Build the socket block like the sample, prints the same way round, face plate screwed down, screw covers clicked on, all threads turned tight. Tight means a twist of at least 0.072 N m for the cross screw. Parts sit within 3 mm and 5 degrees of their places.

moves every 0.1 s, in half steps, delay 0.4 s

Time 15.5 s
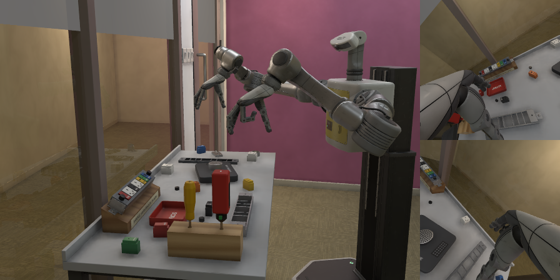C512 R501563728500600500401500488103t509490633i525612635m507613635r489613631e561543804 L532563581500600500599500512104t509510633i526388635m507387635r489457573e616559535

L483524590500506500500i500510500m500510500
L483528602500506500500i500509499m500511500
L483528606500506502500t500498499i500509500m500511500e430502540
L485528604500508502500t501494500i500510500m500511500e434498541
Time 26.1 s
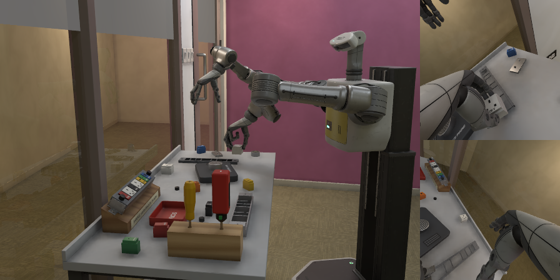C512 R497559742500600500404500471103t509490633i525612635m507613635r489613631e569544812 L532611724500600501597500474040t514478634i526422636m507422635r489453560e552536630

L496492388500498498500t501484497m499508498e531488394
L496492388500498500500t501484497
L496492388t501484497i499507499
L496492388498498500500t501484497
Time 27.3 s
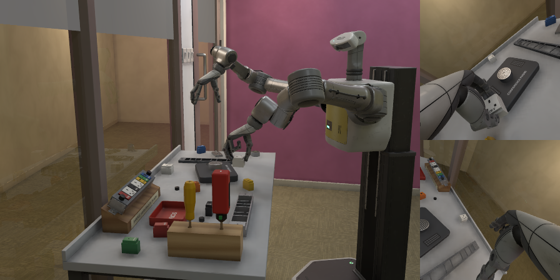C512 R497559742500600500404500471103t509490633i525612635m507613635r489613631e569544812 L528606654500600500597500478040t514478634i525422636m506422635r489453560e576530565

L497492390500498500500t501485497
L499492390t501485497
L497492390500498500500t501485497e569486471
L497494390t501485497e564484477
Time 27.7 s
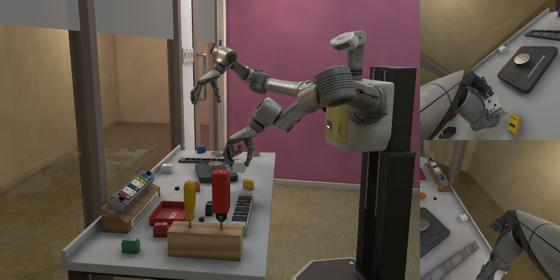C512 R497559742500600500404500471103t509490633i525612635m507613635r489613631e569544812 L527605631500600500598500479040t514478634i525422636m506422635r489453560e593527550

L497494392498498500500t501485497
L497498390498496500500t501485497
L495502392t501485497
L497514396t501485497
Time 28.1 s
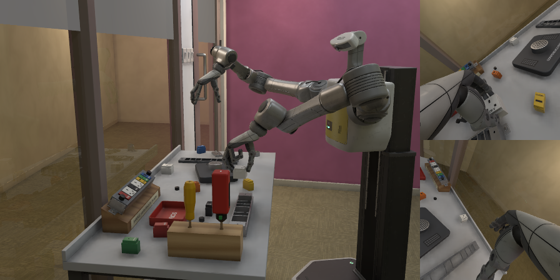C512 R497559742500600500404500471103t509490633i525612635m507613635r489613631e569544812 L526604607500600501598500480040t514478634i525422636m506422635r489453560e611526540

L498526406t501485497
L499536430t501485497
L499536456500498500500t501485497
L500522482t501485497i500507498
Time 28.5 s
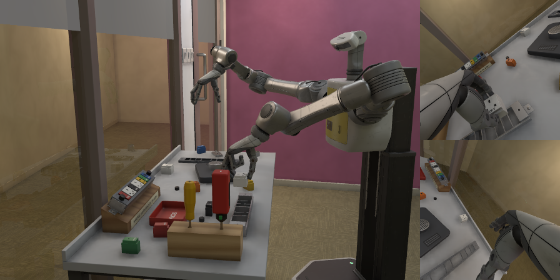C512 R497559742500600500404500471103t509490633i525612635m507613635r489613631e569544812 L524604584500600500598500481040t514478634i525422636m506422635r489453560e623524536

L502506496t501485497
Lt501485497
Lt501484497i499508499
Lt501483497
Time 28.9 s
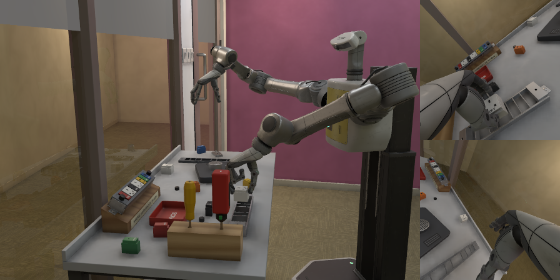C512 R497559742500600500404500471103t509490633i525612635m507613635r489613631e569544812 L524611568500600501598500482040t514478634i525422636m506422635r489453560e626526535

Lt501483496
L500498504t501483496i499508498
Lt501484497
Lt501484497
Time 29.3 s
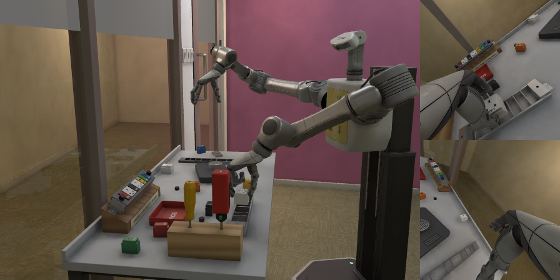C512 R497559742500600500404500471103t509490633i525612635m507613635r489613631e569544812 L524612567500600500598500482040t514478634i526422635m506422635r489453560e626527535

L502498502t501483497
Lt501483496m500509497
Lt501482496
Lt501482496
